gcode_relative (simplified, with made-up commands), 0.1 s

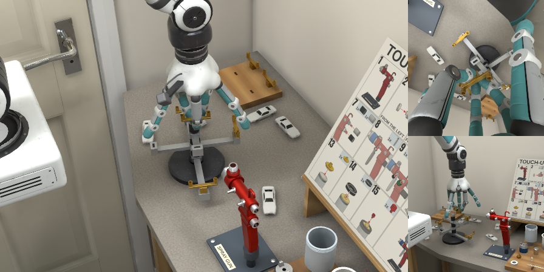R 439 -40 182, 1 1 -100, 33 95 1, 9, tips 0 -14 146, 95 -31 143, 7 9 147, -7 10 146, -92 -30 144. Base. Camera 68 -989 1030, 28 70 -66, 91 -41 -4

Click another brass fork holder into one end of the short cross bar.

G91 G1 X-0.5 Y-0.4 Z-5.4 A-0.1 B0.2 C0.3 S0.0
